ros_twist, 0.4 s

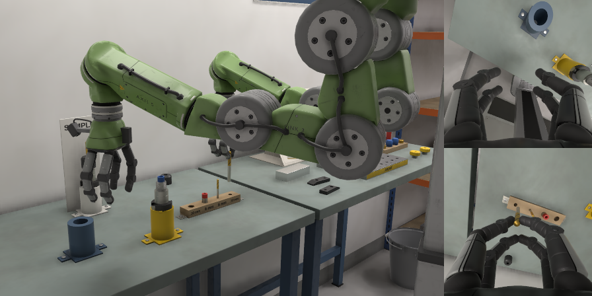R 511 -243 1013, 1 0 -100, 0 100 0, 4, tips 18 -11 146, 18 9 145, -18 6 144, -18 -5 144. L 516 240 1046, 0 0 -100, 18 -98 0, 57, tips 18 37 147, 18 -37 146, -18 -36 146, -18 36 146. Base. Camera -98 909 1362, 46 -85 -25, -88 -47 1

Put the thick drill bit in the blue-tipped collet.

right_twist: {linear: {x: 0.021, y: 0.160, z: 0.130}, angular: {x: 0.00, y: 0.00, z: 0.00}}
right_gripper: {position: 0.000}
right_thumb: {thumb_x: 0.000, thumb_y: 0.000, thumb_z: 0.000}
right_index: {index_x: 0.000, index_y: 0.000, index_z: 0.000}
right_middle: {middle_x: 0.000, middle_y: 0.000, middle_z: 0.000}
right_ring: {ring_x: 0.000, ring_y: 0.000, ring_z: 0.000}
left_twist: {linear: {x: 0.000, y: 0.000, z: 0.000}, angular: {x: 0.00, y: 0.00, z: 0.00}}
left_gripper: {position: 0.058}
left_thumb: {thumb_x: 0.000, thumb_y: 0.000, thumb_z: 0.000}
left_index: {index_x: 0.000, index_y: 0.000, index_z: 0.000}
left_middle: {middle_x: 0.000, middle_y: 0.000, middle_z: 0.000}
left_ring: {ring_x: 0.000, ring_y: 0.000, ring_z: 0.000}
cmd_vel: {linear: {x: 0.000, y: 0.000}, angular: {z: 0.000}}
